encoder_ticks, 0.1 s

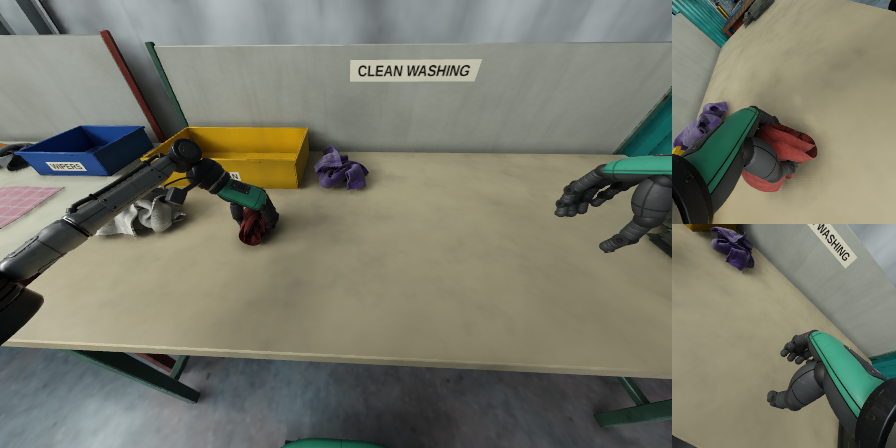R joints 50 112 -28 127 97 -55 24, 440 -359 1001, 0 1 -100, 100 10 0, 59, tips 15 10 124, 21 84 126, 4 84 126, -12 85 122, -28 87 109. L joints 72 48 -55 76 101 -80 -64, 574 223 840, -1 -1 -100, -11 99 -1, 28, tips 15 -23 124, 21 -64 125, 4 -66 125, -13 -60 122, -28 -62 109. Torso joints 186. Base. Head 3 32. Camera 176 4 1236, 73 4 -68, 5 -100 -1
2614,3317,1730,3489,3156,1422,2317,59,15,10,124,21,84,126,4,84,126,-12,85,122,-28,87,109,2868,2589,1423,2909,3202,1142,1323,28,15,-23,124,21,-64,125,4,-66,125,-13,-60,122,-28,-62,109,186,0,0,2048,2081,2406

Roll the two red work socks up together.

2616,3318,1730,3490,3157,1422,2316,59,15,10,124,21,84,126,4,84,126,-12,85,122,-28,87,109,2885,2599,1425,2925,3205,1137,1356,26,16,-24,124,21,-64,125,4,-66,125,-13,-60,122,-28,-62,109,185,0,0,2048,2080,2406
